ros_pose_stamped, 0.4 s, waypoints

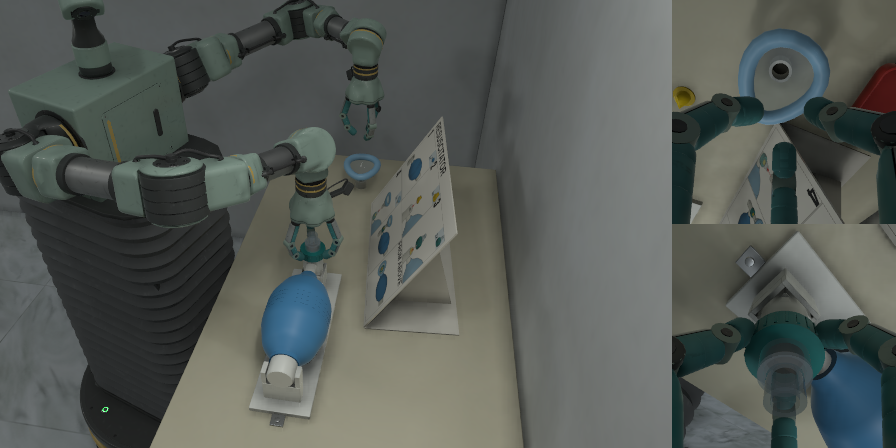R 481 42 112, 0 0 -100, 57 -82 0, 44, tips 0 -29 146, 25 17 145, -26 15 146. L 404 447 164, 0 0 -100, 21 98 0, 32, tips 0 24 146, 21 -12 146, -21 -12 147. Base. Camera 918 -710 881, -35 69 -63, 89 46 1
right_pose: {position: {x: 0.4813, y: 0.0416, z: 0.1125}, orientation: {x: 0.954, y: 0.299, z: 0.001, w: 0.001}}
right_gripper: {position: 0.0439}
right_thumb: {thumb_x: 0.0000, thumb_y: -0.0294, thumb_z: 0.1457}
right_index: {index_x: 0.0249, index_y: 0.0168, index_z: 0.1455}
right_middle: {middle_x: -0.0263, middle_y: 0.0154, middle_z: 0.1458}
left_pose: {position: {x: 0.4041, y: 0.4473, z: 0.1644}, orientation: {x: 0.105, y: 0.994, z: -0.001, w: 0.001}}
left_gripper: {position: 0.0317}
left_thumb: {thumb_x: 0.0000, thumb_y: 0.0238, thumb_z: 0.1464}
left_index: {index_x: 0.0208, index_y: -0.0121, index_z: 0.1462}
left_middle: {middle_x: -0.0206, middle_y: -0.0116, middle_z: 0.1465}
base: {forward: 0.0000, left: 0.0000, turn_left: 0.000}

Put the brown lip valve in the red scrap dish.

right_pose: {position: {x: 0.4811, y: 0.0416, z: 0.1147}, orientation: {x: 0.675, y: 0.738, z: 0.000, w: 0.000}}
right_gripper: {position: 0.0293}
right_thumb: {thumb_x: 0.0000, thumb_y: 0.0076, thumb_z: 0.1247}
right_index: {index_x: -0.0172, index_y: -0.0103, index_z: 0.1116}
right_middle: {middle_x: 0.0181, middle_y: -0.0092, middle_z: 0.1118}
left_pose: {position: {x: 0.4040, y: 0.4471, z: 0.1643}, orientation: {x: 0.105, y: 0.994, z: -0.001, w: 0.000}}
left_gripper: {position: 0.0320}
left_thumb: {thumb_x: 0.0000, thumb_y: 0.0239, thumb_z: 0.1464}
left_index: {index_x: 0.0211, index_y: -0.0124, index_z: 0.1463}
left_middle: {middle_x: -0.0209, middle_y: -0.0117, middle_z: 0.1466}
